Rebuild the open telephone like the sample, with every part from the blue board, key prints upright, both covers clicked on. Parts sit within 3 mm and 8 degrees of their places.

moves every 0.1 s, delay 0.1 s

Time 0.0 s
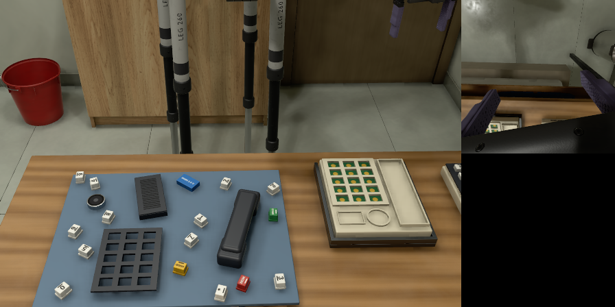C540 R606629512500600500596500528110e520587493

hold
B504498497
B513494490
B526488480
B539482471
B548477464
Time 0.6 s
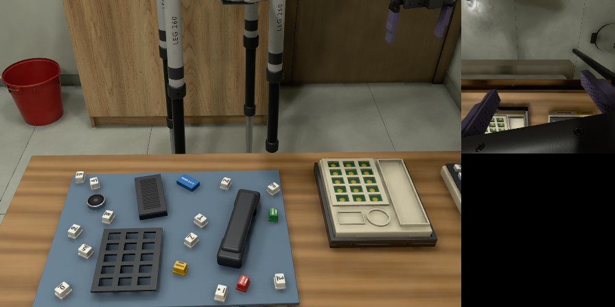C540 R600629501499600499597501524110e515587487

B554474460
B556473458
B555474458
B549476462
B541480468
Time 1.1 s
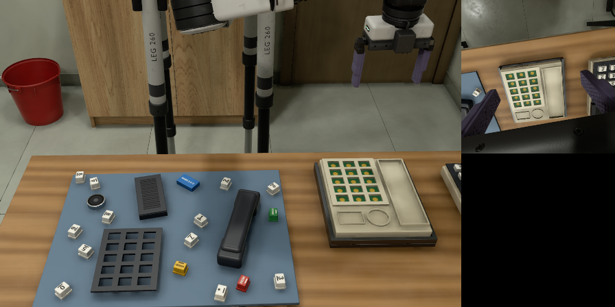C540 R572629455500600500600500509110e487587455

B531486476
B518492486
hold
hold
hold
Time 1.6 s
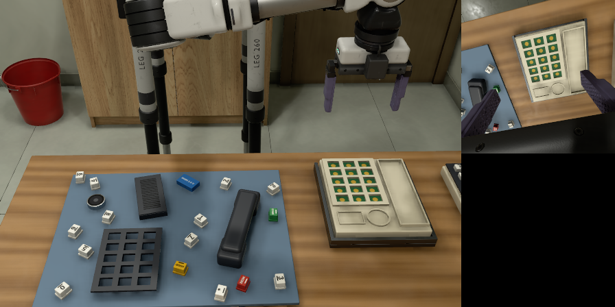C540 R559629438500600500600500503110e471587440

hold
hold
hold
hold
hold
R485501498500500500460
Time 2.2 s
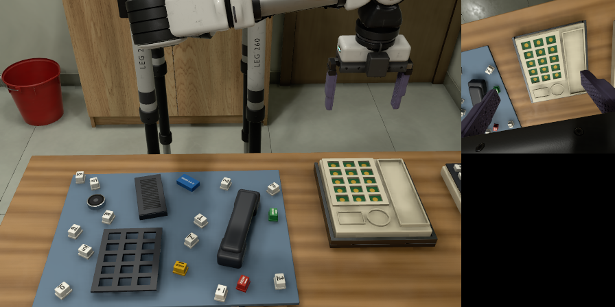C540 R560629438499600500600501503110e471587441

R469503496500500500460
R451505494500500500460
R441506493
R436507493500500500460
R435507493501500500463
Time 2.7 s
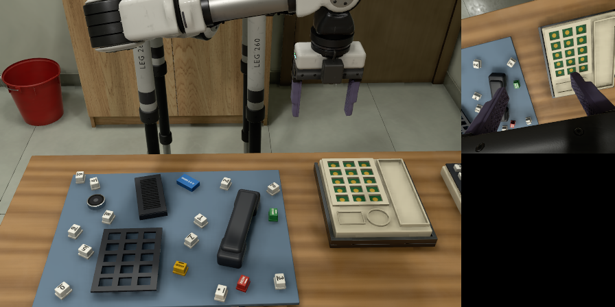C540 R538631436500600499600500503078e453590443

R435508493
R435509492e445513530
R435510492e447501540
R436511493e451503542
R436512493e455506544
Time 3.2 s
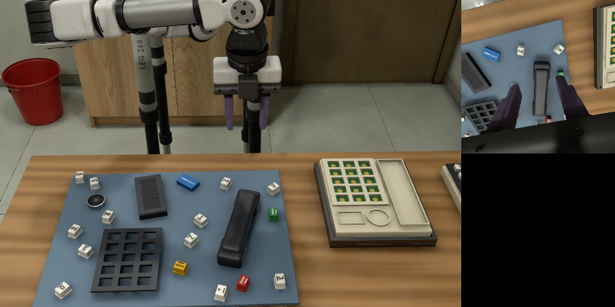C540 R504636432500600500600500504048e423596458

R436513492e460503547
R436515492e465506546
R437516493
R438518493e475507543
R438520493e479503543
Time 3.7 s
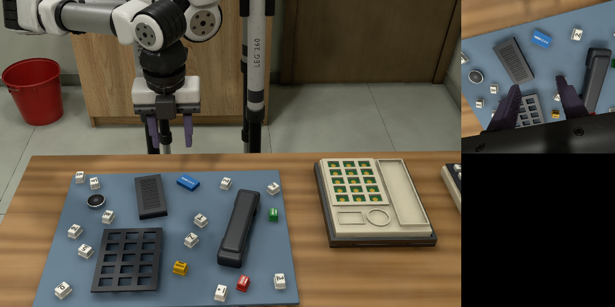C540 R470644428500600501600500504048e402601481

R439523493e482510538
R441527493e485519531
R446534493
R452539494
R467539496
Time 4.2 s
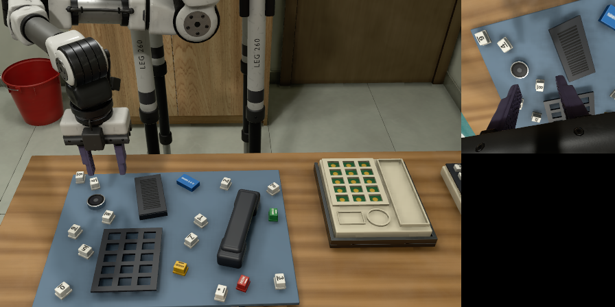C540 R440659425500600501600500504048e393608500

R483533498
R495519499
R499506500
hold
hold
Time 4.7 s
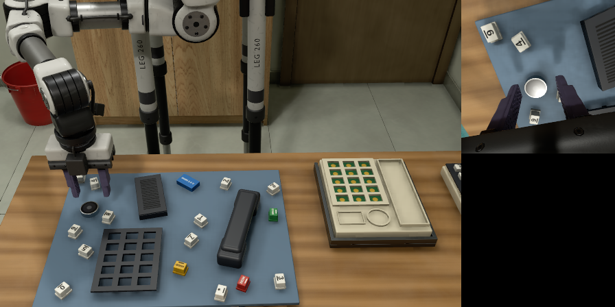C540 R433670424500600501600500504048e392615504

hold
hold
R500499498499513500500
R499499497499526500500
R497498495500534500500
R497498493501537500500
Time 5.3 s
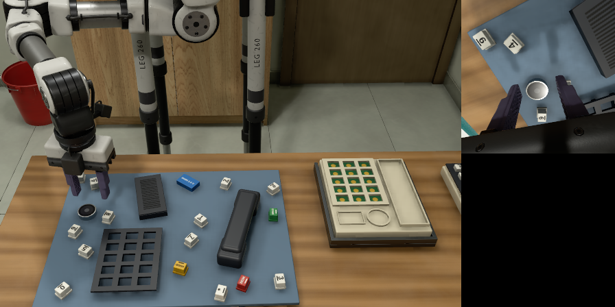C540 R433669423500600500598500480048e392615504

R496499491500539500500
R496500490500539500500
R496501490500539500500
R497501491500538500500
R497501494500535500500
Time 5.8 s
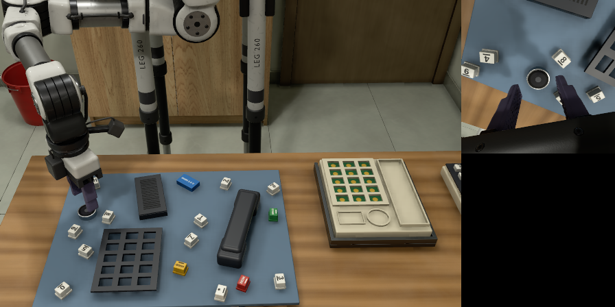C540 R431669419500600500561500421048e393612500

R498501497500531500500
R499502499500519500500
R500501499
hold
hold
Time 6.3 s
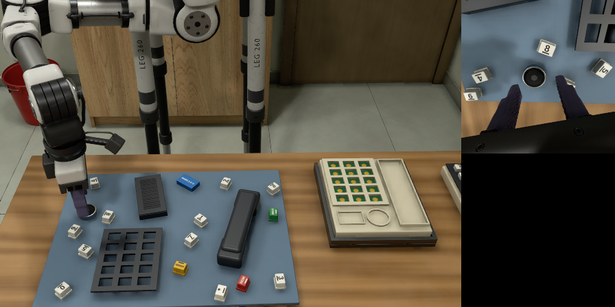C540 R430670417500600500529500404048e393611499

R501508503
R501515505499500500500
R501517504
R500514502
R500508501
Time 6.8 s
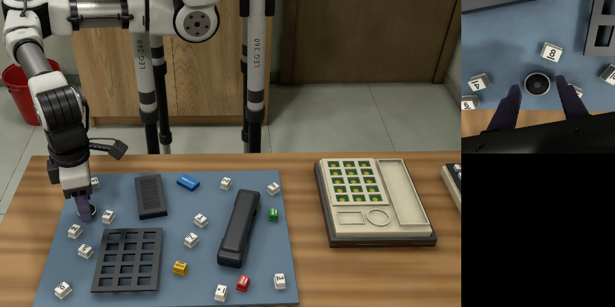C540 R431675419500600499529500404048e393613500

R500503500
hold
hold
R500500500500500500482
hold
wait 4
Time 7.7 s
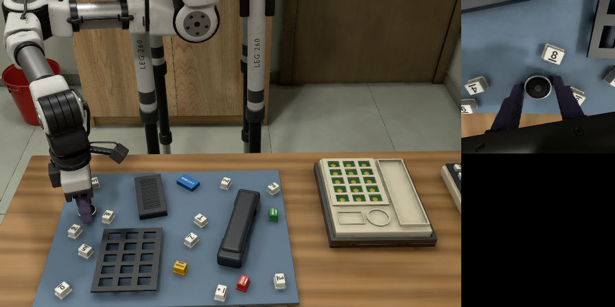C540 R431677419500600499529500404035e392614500

hold
hold
R500492500
R501478500
R514471499
R536474498501502500500
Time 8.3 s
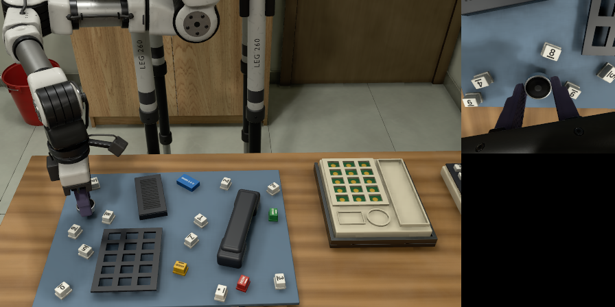C540 R431671419500600499529499404035e393612501

R555482496501503500500
R562487495500503500500
R563490496500503499500e517495462
R562492496500503499500
R563494496500503500500
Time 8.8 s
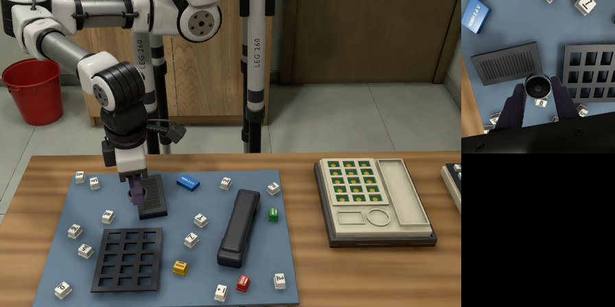C540 R460662417500600500524500403035e399605486

R563494496500503500500
R563494496500504499500
R563495496500504499500
R563496496500504500500
R563497496500504500500
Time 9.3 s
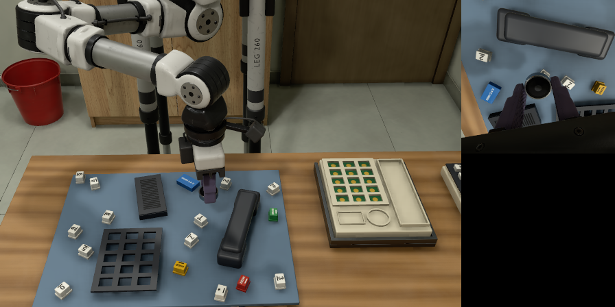C540 R493660414500600500518500402035e415601464

R563497496500504499500
R563498496500503499500
R563498496500503500500
R563499496499504500500
R563500496499504499500
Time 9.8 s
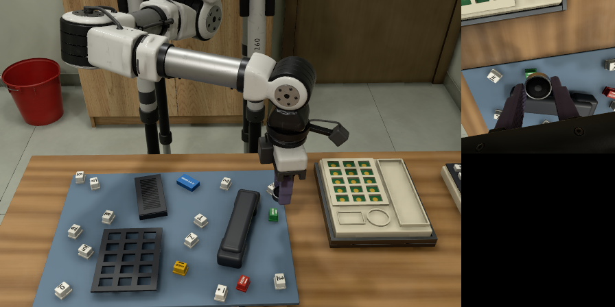C540 R527658412499600501511501401035e440599446

R562501496499503499500
R562503496500503500500
R563505495500503500500
R555508496499503500500
R541512497499503499500
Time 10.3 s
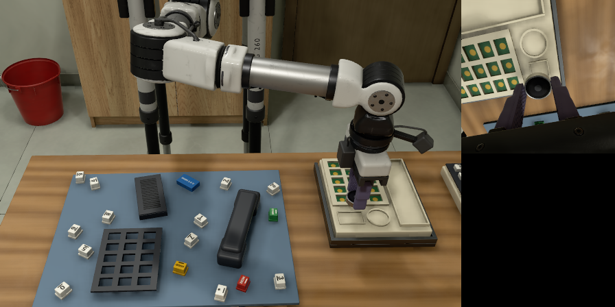C540 R560660410499600501505501400035e471600436

R524512498
hold
R502501499
hold
R500500500
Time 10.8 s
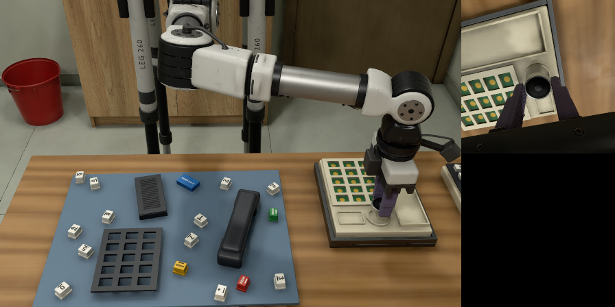C540 R568663409500600500502500400035e482603435

R499505500
R500512500500501501500
R500515500
R501513501
R500509501
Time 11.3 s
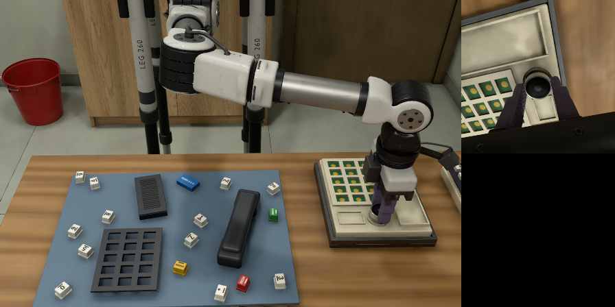C540 R569668410499600500502500400035e483604435

R500506500
R499504499
hold
hold
R500501500500500500510
R500501500500500500507
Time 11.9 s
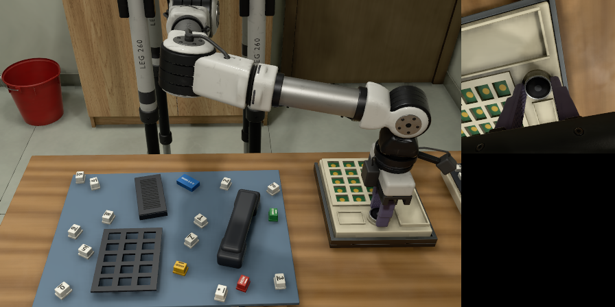C540 R568670410500600500502500400035e482606435

hold
hold
hold
hold
R500494500
R500484500
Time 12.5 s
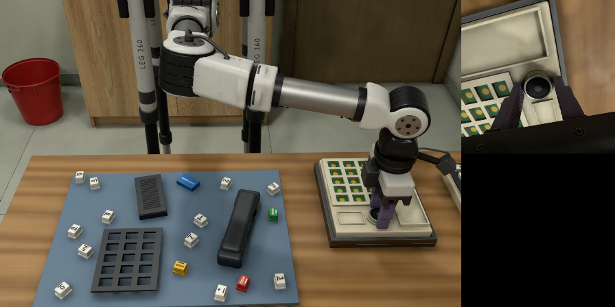C540 R568670410499600500502500400042e482606435

R500482500
R500490500
hold
hold
hold
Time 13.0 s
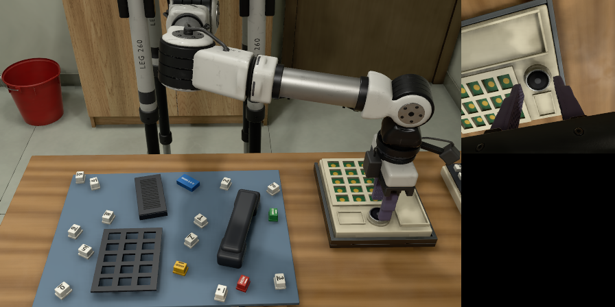C540 R568665409499600500502500400042e482603435

R488496504500503500496
R473492509500507500500
R456492514500510500500
R445495518500511500500
R439498520501511500500
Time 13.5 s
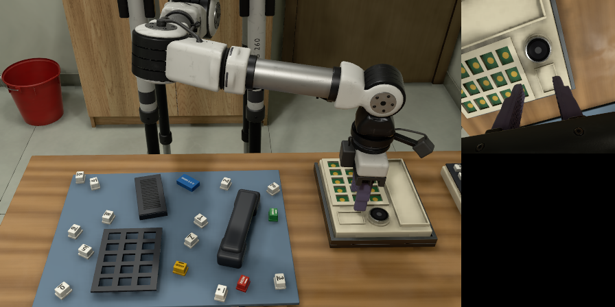C540 R555663414500600499491499400038e471600436

R438499520501512500500
R438501520501512500500
R438502520501512500500
R438504520501513501500
R438504520501513501500e445499536
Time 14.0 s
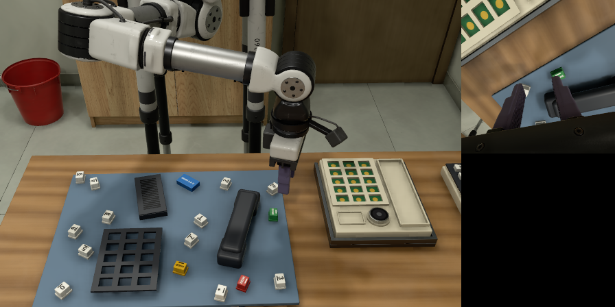C540 R523663424501600500470500405038e439596447

R438505520500512501500e446502541
R437506519500512500500e449502547
R438508519501512500500e452503551
R441510519501511500500
R452513516501510501500
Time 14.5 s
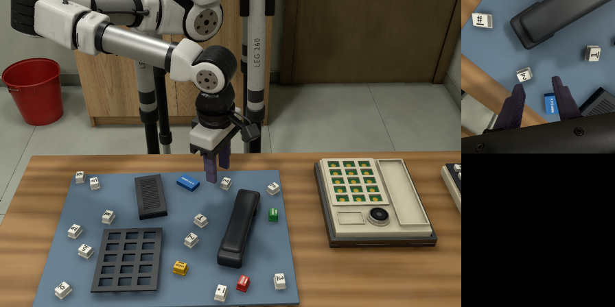C540 R491666435500600500449500414038e411596470

R466514511501509501500
R482509505
R494504502500502500500
hold
hold
